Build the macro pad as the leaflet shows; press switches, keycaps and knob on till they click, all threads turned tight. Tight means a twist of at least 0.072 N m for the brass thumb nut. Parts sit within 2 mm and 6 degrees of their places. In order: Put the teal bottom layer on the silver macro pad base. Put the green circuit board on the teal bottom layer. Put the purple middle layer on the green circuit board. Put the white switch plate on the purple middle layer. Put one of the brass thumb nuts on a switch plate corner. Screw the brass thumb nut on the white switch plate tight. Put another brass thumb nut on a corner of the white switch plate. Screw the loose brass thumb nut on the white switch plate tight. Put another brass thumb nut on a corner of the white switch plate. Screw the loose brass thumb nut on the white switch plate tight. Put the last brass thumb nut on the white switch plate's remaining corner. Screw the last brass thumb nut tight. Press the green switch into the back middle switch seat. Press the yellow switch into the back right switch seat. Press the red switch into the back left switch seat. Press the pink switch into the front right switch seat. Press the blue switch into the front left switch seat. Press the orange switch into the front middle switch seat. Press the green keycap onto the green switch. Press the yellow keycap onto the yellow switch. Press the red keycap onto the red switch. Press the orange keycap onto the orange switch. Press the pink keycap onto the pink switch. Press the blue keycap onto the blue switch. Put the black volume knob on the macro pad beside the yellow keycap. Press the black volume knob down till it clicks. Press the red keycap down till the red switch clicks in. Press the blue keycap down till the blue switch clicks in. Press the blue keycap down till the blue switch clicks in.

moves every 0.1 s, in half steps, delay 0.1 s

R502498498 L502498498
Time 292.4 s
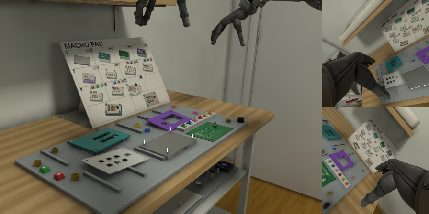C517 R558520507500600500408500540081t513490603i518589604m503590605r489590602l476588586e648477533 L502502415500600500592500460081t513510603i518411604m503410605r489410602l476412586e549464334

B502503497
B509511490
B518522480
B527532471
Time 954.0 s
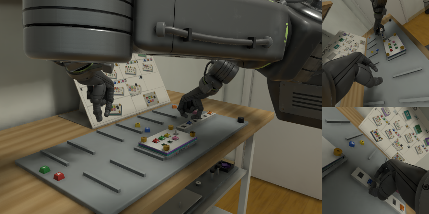C517 R526579477500600500421500561004t514527590i515551592m505536562r492533555l482533550e586494511 L468553408500600500467500406010t513476605i513445605m505464563r492466556l482467550e481497318

hold
hold
hold
Rt500503500i500497500
Rt500505500i500495500
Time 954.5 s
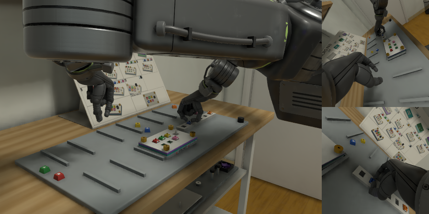C517 R526582477499600500421499561004t514527590i515551592m505536562r492533555l482533550e586496511 L468553408500600500467500406010t513476605i513445605m505464563r492466556l482467550e481497318

Ri500495500
Rt500503500i500495500
Rt500503500i501495499
Rt500498500i500499499
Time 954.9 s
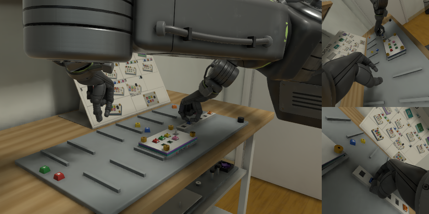C517 R526582477499600500421499561000t514531590i516546592m505536562r492533555l482533550e586496511 L468553408500600500467500406010t513476605i513445605m505464563r492466556l482467550e481497318

Rt501501499i501498498m500500499l500500499
Rt501502498i501498498m500500498r500500498l500500498
Rt501505498i501495498m500500497l501500498
Rm500500497r500500497l501500498
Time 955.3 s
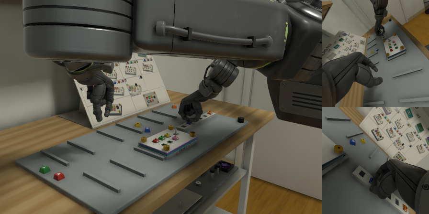C517 R526582477499600500421499561000t515532590i517544591m505536561r492533554l482533549e586496511 L468553408500600500467500406010t513476605i513445605m505464563r492466556l482467550e481497318

Rt500506498i500495498m500500497l501501498
Rt501507497i501494497m500500497r500500498
Rr500500498l500500498
Rl501499499
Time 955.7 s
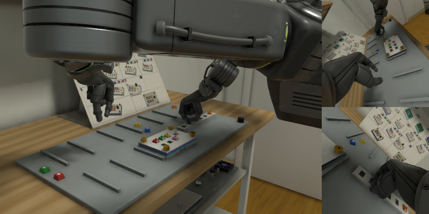C517 R526581477499600500421499561000t515532590i517544591m506536557r492533552l483533546e586496511 L468553408500600500467500406010t513476605i513445605m505464563r492466556l482467550e481497318

Rm500500499
hold
hold
hold
